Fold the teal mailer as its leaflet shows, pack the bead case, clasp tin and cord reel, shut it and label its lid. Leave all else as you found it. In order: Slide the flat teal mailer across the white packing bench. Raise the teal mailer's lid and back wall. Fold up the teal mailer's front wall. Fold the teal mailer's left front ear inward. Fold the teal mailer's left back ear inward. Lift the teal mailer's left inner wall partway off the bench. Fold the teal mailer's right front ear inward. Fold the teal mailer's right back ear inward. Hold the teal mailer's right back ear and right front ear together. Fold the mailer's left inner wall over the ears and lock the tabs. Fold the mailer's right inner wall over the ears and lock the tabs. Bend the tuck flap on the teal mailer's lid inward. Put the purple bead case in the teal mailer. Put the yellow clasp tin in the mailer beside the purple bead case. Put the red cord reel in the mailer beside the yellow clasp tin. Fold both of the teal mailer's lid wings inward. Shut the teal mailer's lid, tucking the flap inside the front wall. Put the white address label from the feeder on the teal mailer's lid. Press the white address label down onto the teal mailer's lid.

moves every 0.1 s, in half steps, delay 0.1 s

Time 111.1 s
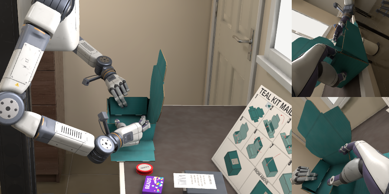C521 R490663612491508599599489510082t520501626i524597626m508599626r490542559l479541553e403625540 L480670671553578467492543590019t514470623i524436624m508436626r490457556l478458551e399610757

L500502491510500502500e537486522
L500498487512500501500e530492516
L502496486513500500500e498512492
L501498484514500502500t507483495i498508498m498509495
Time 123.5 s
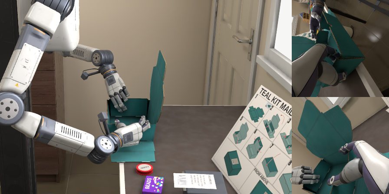C521 R490663611491508599599489510082t520502626i524597626m508599626r490542559l479541553e403625540 L480672669550586508491495600020t515469623i523432625m506436624r490458560l479460555e395623742

Lt501484495i499508498l500500499
Lt501483494i499509498m500508497r500500499
L501504502t501482494i499510498m500509497r500500499
hold
Lt502480493i499510497m500510496r499499499l500499499
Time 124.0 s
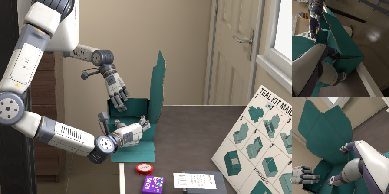C521 R490663611491508599599489510082t520502626i524597626m508599626r490542559l479541553e403625540 L480672669550586509491495599018t515468623i523433625m506436624r490458559l479460553e395623741

L501502502496500500500
L500500504484500499500t502479492i499511497m499511496r500499498l500499499
L501500506477500498500t502476491i499513496m499513495
L501498506472500498500
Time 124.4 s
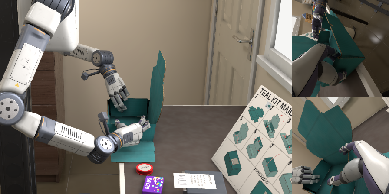C521 R490663611491508599599489510082t520502626i524597626m508599626r490542559l479541553e403625540 L480672669550587503491502600017t515467623i524433625m506436625r490457557l478459552e395621743

L500496504472500498500t503476490i498515495m500515494l500500499e513466545
L500494504470500497500
L499494503470500497500
L500492500470502497500t505476491m498517493r499499499
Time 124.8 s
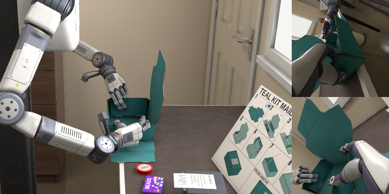C521 R490663612491508599599489510082t520502626i524597626m508599626r490542559l479541553e403625540 L480671670552584485491522597015t514465622i524434625m507435626r490457557l478458551e398614753

L502498504475500499500e551462544
L504502507480498501500e480502492
L500498504479498499500t507478491m499519490e435528458
L496492502480500496500
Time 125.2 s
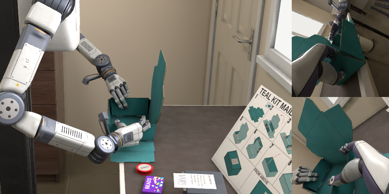C521 R490663612491508599599489510081t520502626i524597626m508599626r490542559l479541553e403625540 L481671670552581472491537592014t512464622i524435625m506434627r489457556l478458551e404608760

hold
hold
Lt509479492i498514496
hold
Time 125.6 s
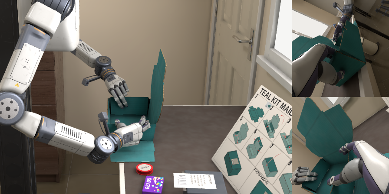C521 R490663612491508599599489510081t520502626i524597626m508599626r490542559l479541553e403625540 L480670670553578468492543590014t511463622i524435625m505434627r489457556l478458551e396611755

hold
L502500495503500501500t510478491m500520489
L501500493510500502500t510479491m500516491
L499500489514502502500t510483494i498511496m500514493e537488522
